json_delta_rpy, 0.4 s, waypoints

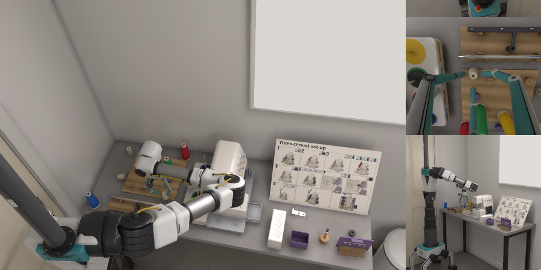R 447 -150 833, 0 0 -100, 64 77 0, 42, tips 0 -28 199, 24 14 199, -24 14 199. Base. Camera -418 -512 2281, 63 11 -77, 6 -99 -9

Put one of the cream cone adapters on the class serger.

{"arm": {"position": {"x": 2.0, "y": 0.1, "z": -37.7}, "rotation": {"roll": 0.1, "pitch": 0.2, "yaw": -0.5}, "thumb": {"thumb_x": 0.0, "thumb_y": 0.2, "thumb_z": 0.0}, "index": {"index_x": -0.7, "index_y": 0.0, "index_z": 0.1}, "middle": {"middle_x": 0.5, "middle_y": -0.1, "middle_z": 0.1}}, "base": {"forward": 0.1, "left": -0.1, "turn_left": 0.0}}
